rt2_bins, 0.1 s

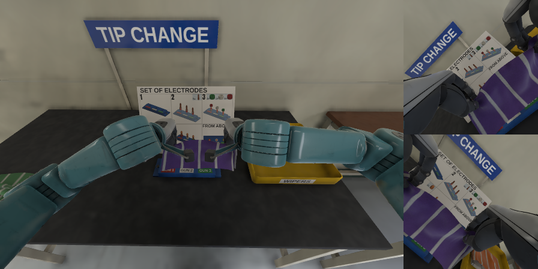R 465 -85 204, 24 0 -97, 97 0 24, 0, tips 16 41 123, 21 55 125, 4 53 124. L 465 91 204, 23 0 -97, -97 0 -23, 0, tips 16 -40 123, 21 -53 125, 4 -55 124. Base. Head 0 43. Camera 156 -1 536, 73 0 -68, 0 -100 0

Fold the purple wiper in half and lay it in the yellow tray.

0 128 128 128 128 128 128 255 128 128 128 128 128 128 128 128 128 128 128 128 128 128 128 255 128 128 128 128 128 128 128 128 128 128 104 128 128 128
